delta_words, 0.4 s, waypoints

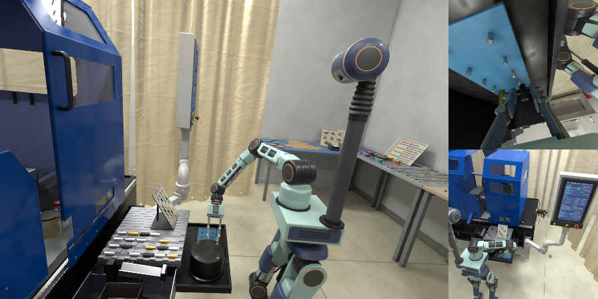R 13 788 1036, -1 70 -71, 100 0 -2, 34. Base. Camera 1514, 2 26 96, 100 -9 0

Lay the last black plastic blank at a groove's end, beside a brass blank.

R left 1 down 6 near 2 tipaway 0 close 7 B500500500
